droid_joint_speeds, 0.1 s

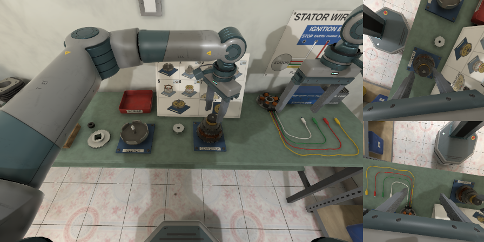R joints 95 68 -82 116 -83 100 -130, 507 -395 981, 0 0 -100, 2 100 0, 110. L joints 92 1 -90 90 -88 90 -152, 542 -126 918, 0 0 -100, 87 49 0, 60. Torso joints 642. Base. Head 0 50. Camera 132 -3 1362, 64 0 -77, 0 -100 0

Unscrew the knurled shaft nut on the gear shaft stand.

[0.00, 0.00, 0.00, 0.00, 0.00, 0.00, 0.00, 0.14, -0.06, 0.02, -0.05, 0.02, -0.06, -0.05, 0.00, 0.53, 0.000, 0.000, 0.000, 0.00, 0.00, 0.00]
